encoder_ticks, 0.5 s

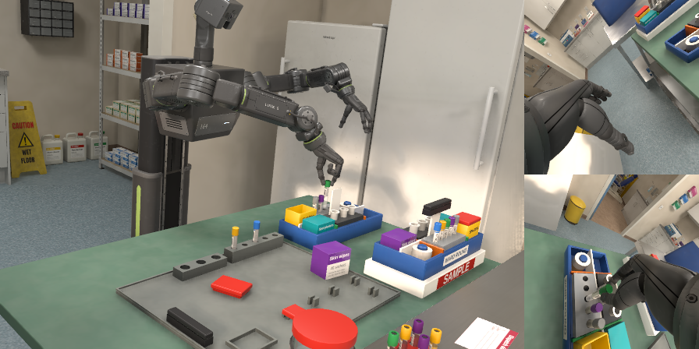R joints 106 32 -114 93 86 -39 26, 587 -57 141, 1 0 -100, 77 64 1, 5, tips 13 26 104, 13 49 106, 5 38 53, -9 35 47, -18 35 43. L joints 128 87 -113 123 78 -72 38, 456 359 229, 0 0 -100, -100 0 0, 81, tips 13 10 103, 18 -89 104, 3 -90 105, -11 -90 102, -24 -88 86. Torso joints 727. Base. Camera 1240 -1399 552, -53 81 -27, 82 57 9
3249,2414,756,3109,3028,1602,2345,5,13,26,104,13,49,106,5,38,53,-9,35,47,-18,35,43,3507,3040,761,3444,2933,1233,2475,81,13,10,103,18,-89,104,3,-90,105,-11,-90,102,-24,-88,86,727,0,0,2048

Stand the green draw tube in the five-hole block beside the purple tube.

3213,2409,742,3106,2970,1635,2379,0,14,35,102,14,39,103,5,38,53,-9,36,47,-18,35,43,3507,3040,761,3444,2933,1233,2475,81,13,10,103,18,-89,104,3,-90,105,-11,-90,102,-24,-88,86,727,0,0,2048
